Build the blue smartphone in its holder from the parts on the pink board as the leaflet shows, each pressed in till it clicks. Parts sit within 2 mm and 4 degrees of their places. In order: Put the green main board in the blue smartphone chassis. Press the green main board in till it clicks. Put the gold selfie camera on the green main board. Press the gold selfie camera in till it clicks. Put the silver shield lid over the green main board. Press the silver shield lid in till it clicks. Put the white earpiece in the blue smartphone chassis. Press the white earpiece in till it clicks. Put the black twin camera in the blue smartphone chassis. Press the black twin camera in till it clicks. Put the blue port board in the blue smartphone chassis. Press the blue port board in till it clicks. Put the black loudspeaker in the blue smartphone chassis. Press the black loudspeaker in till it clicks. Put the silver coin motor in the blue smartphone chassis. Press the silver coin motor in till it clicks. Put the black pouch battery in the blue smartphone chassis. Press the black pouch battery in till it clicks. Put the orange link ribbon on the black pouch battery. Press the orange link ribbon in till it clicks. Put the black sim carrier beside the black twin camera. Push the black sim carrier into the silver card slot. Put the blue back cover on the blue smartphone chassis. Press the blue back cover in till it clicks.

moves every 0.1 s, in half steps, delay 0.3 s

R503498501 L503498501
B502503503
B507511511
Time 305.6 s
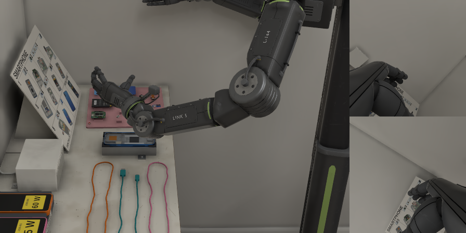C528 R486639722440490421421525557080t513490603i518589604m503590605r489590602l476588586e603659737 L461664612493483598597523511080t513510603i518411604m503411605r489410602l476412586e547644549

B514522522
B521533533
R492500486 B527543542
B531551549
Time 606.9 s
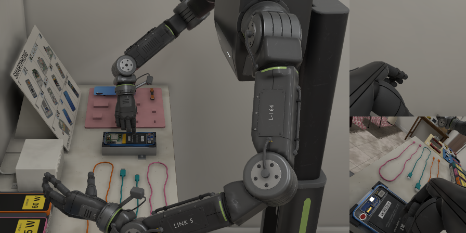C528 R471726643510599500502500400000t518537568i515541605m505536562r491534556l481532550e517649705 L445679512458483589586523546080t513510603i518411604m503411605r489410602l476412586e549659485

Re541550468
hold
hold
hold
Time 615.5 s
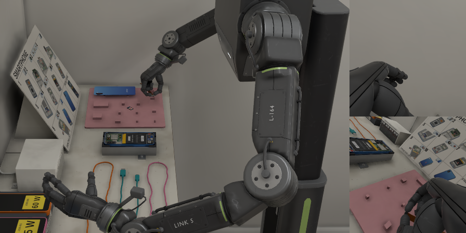C528 R484725700506598480413495452001t514528591i515547592m505536558r492534551l482534547e559641711 L446679512458483589586523546080t513510603i518411604m503411605r489410602l476412586e548660485

R498498424500456500500
R500498424500456500500
R501498426500456500500
R501498426500456500500
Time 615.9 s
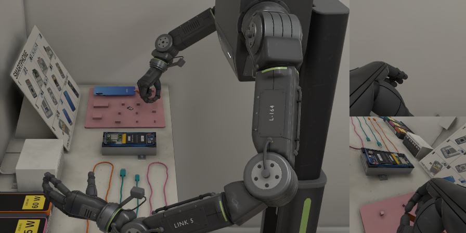C528 R484725688511598482427495432001t514528591i515547592m505536558r492534551l482534547e554641713 L446679512458483589586523546080t513510603i518411604m503411605r489410602l476412586e548660485

R501498426498456500500
R500498424498456500500
R500498424500456500500
R501498426500456500500
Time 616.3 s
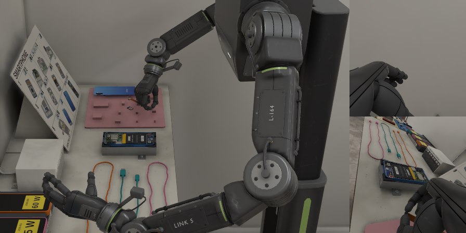C528 R484725674516598486449496414001t514528591i515547592m505536558r492534551l482534547e547643713 L445679512457483589586523546080t513510603i518411604m503411605r489410602l476412586e548660485

R501496426500456500500
R501498426500458500500
R501498428500460502500
R501498434500462502500
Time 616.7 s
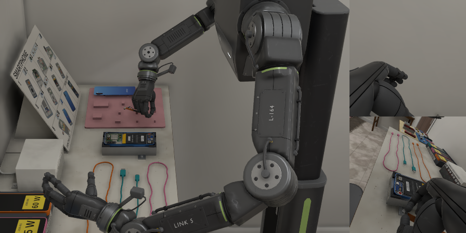C528 R484725664518598490469496405001t514528591i515547592m505536558r492534551l482534547e540647711 L445679512457483589586522546080t513510603i518411604m503411605r489410602l476412586e548660485

R501502442500466500500
R502508450500470500500
R500520462498478500500
R501528476
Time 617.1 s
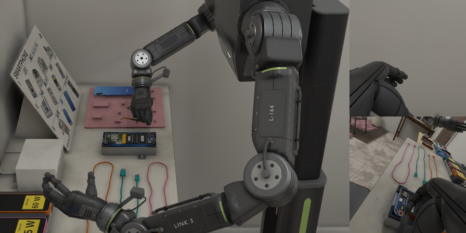C528 R484725652520598494491496400001t514528591i515547592m505536558r492534551l482534547e534653707 L445679512457483589586522546080t513510603i518411604m503411605r489410602l476412586e549660485

R502528490500494500500
R502518496
hold
hold
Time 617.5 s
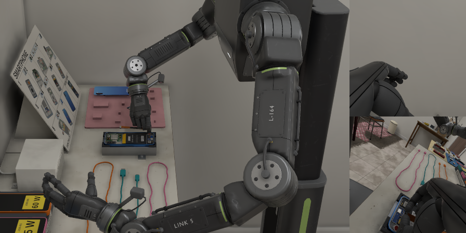C528 R484729646521598496503495400001t514528591i515547592m505536558r492534551l482534547e531658702 L445679512457483589586522546080t513510603i518411604m503411605r489410602l476412586e549660485

hold
R502504502
R502508504
R500510504
R500510504
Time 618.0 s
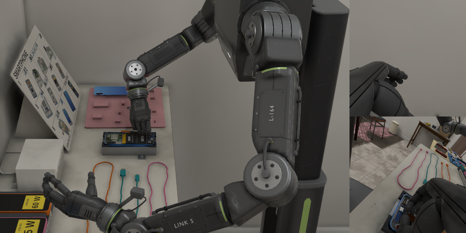C528 R484730646521598497504496400001t514528591i515547592m505536558r492534551l482534547e531659702 L446679512458483589586523546080t513510603i518411604m503411605r489410602l476412586e549660485

R500508502
hold
hold
hold
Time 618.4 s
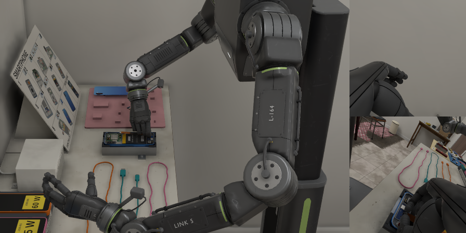C528 R484732647521598497504496400001t514528591i515547592m505536558r492534551l482534547e531659701 L446679512458483589586523546080t513510603i518411604m503411605r489410602l476412586e549660485

R502500502
R502502502t501502499
Rt500501500i500499500
Rt500499500i500501500
Rt500498500i500502500
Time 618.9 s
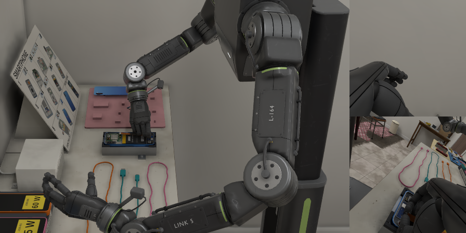C528 R484733647521598497504496400001t515528591i515547592m505536558r492534551l482534547e531659701 L446679512458483589586523546080t513510603i518411604m503411605r489410602l476412586e549660485

Rt500497500i500503500
Rt500497500i499506500m500500502r500500502l500500501
hold
Rm500500502
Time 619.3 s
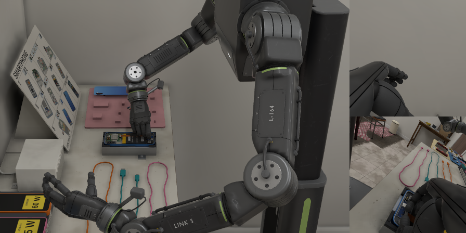C528 R484733647521598497504496400003t515526591i515549592m505536558r492534551l482534547e531659701 L446679512458483589586523546080t513510603i518411604m503411605r489410602l476412586e549660485

R502498500l500500501
R502492500
R500486500
R486482501500500504500t500501500m500500501r500499501
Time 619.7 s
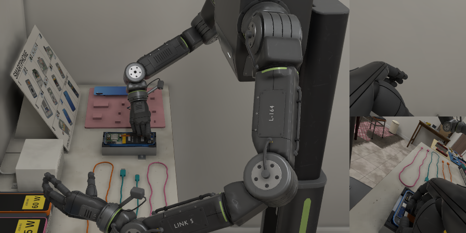C528 R484733647521598497504496400008t515525591i515554592m505536560r492534553l482534548e531659701 L446679512458483589586523546080t513510603i518411604m503411605r489410602l476412586e549660485

R472482501502500508500i500499499m500500502r500500501l500500501
R456482502503500514500r500500501
R450482502505500516500r500500501
R450482502505500516500
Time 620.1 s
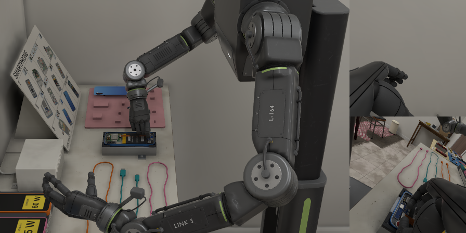C528 R481730647518598497504497400007t515525591i515554592m505536561r492534554l482534549e530659702 L446679512458483589586523546080t513510603i518411604m503411605r489410602l476412586e549660485

R456484502505500514500l501499501
R472490501
hold
hold
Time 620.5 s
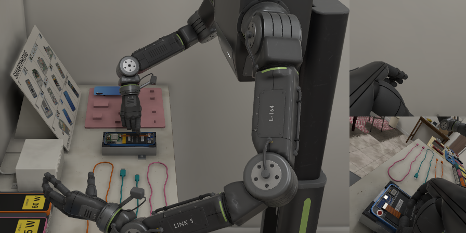C528 R474728647511599500504499400006t515526591i515554592m505536562r492534555l482533550e527659701 L445679512458483589586522546080t513510603i518411604m503411605r489410602l476412586e549660485

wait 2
Rt503501501i500502501m500500501
Rt520511502i498516507m500500512r500499504l500500501
Rt535526495i501544505m498524538r498507529l500500512
Rt536539484i505557492m498568537r495543545l494518533
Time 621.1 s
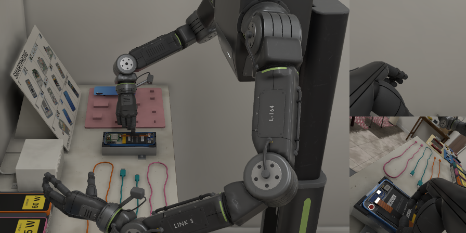C528 R472727647509600500504500400006t515526591i515554592m505536562r492534555l482533550e526659701 L446679512458483589586523546080t513510603i518411604m503411605r489410602l476412586e549660485

Rt518545474i508545484m499585511r492580526l485553531
Rt498539473i507519489m501563488r495578496l484565509
Rt490523484i504507493r499545481l488548489
Rt494508494i501500500m500506495r501513489
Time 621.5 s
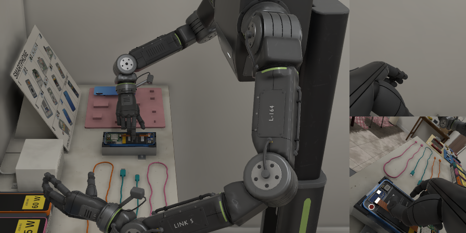C528 R472727647509600500504500400024t555556583i517606594m503580607r487557598l480540577e526659701 L446679512458483589586523546080t513510603i518411604m503411605r489410602l476412586e549660485

Rt497495505i495483514m499482510r501496503l498504497
Rt494482510i492454523m499442512r502460517l502483510
Rt485470510i494433517m501420484r505425500l510451509
Rt476463501i498443505m502438462r506427467l516437482
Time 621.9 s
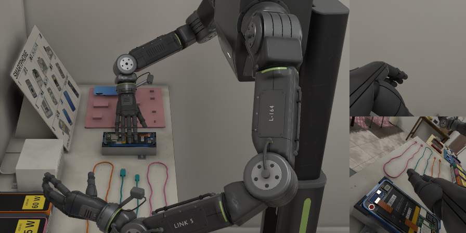C528 R472727647509600500504500400019t549584564i520614589m503619594r485617586l465600575e526659701 L446679512458483589586523546080t513510603i518411604m503411605r489410602l476412586e549660485

Rt477469495m502473466r504459459l512455465
Rl508484469
Ri500499500m501498494r500499492
Ri500501501m500500495r500500495l501500496
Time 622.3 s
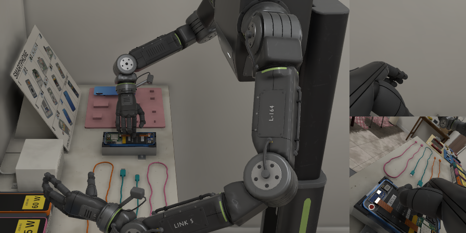C528 R472727647509600500504500400000t530551572i514544606m504538574r491537574l476538573e526659701 L446679512458483589586523546080t513510603i518411604m503411605r489410602l476412586e549660485

R502500500t495499498i500501500r500500496
R502504500500500502500t498500498
R502510498
R502516498
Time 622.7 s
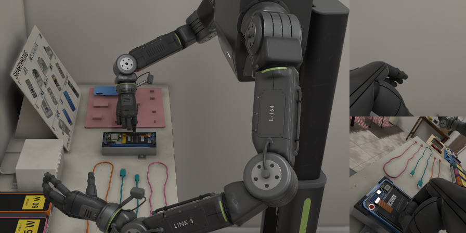C528 R472727647509600500504500400000t519537569i515539604m505536563r491534557l481532551e526659701 L446679512458483589586523546080t513510603i518411604m503411605r489410602l476412586e549660485

R502518500i500501500
R500518500
R500516502i499503501
R502518502
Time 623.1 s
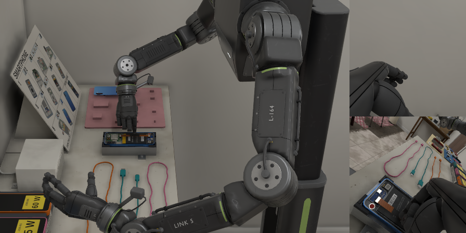C528 R472729647508600500504500400000t518536568i515538604m505537562r491534556l482532550e526660700 L446679512458483589586523546080t513510603i518411604m503411605r489410602l476412586e549660485

R502518504i499506502
hold
R502510504
R502498504i498508503
